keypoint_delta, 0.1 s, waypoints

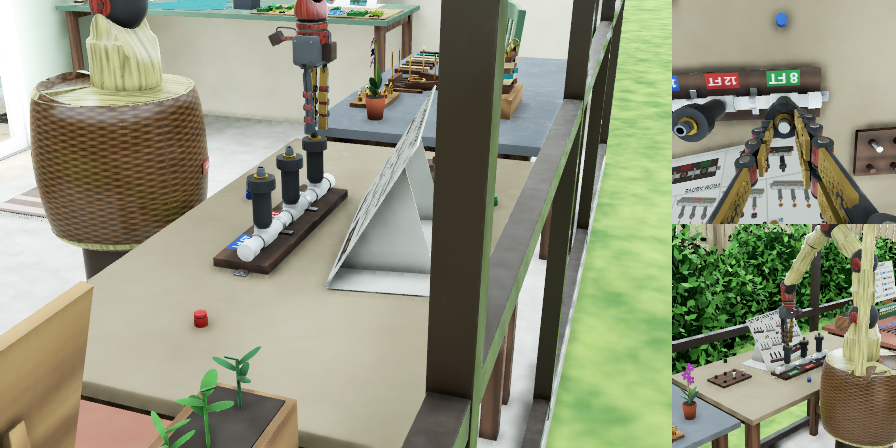R -49 442 1623, 0 100 0, 35 0 94, 27. Base. Camera 633, 0 38 92, 100 1 0

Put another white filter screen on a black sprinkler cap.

R501493501500499499500500499 B500500500
